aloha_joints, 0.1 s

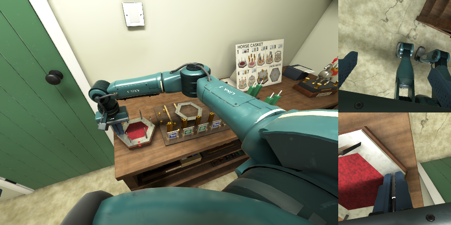R joints 85 12 -96 76 -93 83 -106, 502 -17 48, -1 -1 -100, 18 98 -1, 5. L joints -8 130 21 133 126 -71 47, 305 263 233, 1 0 -100, 0 -100 0, 110. Torso joints 372. Base. Head -29 43. Camera 102 -41 485, 63 -36 -69, -49 -87 0
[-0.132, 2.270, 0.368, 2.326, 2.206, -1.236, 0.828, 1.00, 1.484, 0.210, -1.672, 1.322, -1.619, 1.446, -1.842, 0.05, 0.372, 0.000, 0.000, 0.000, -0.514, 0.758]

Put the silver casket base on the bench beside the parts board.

[-0.129, 2.268, 0.366, 2.329, 2.205, -1.236, 0.829, 1.00, 1.487, 0.190, -1.680, 1.305, -1.620, 1.467, -1.838, 0.00, 0.373, 0.000, 0.000, 0.000, -0.513, 0.758]
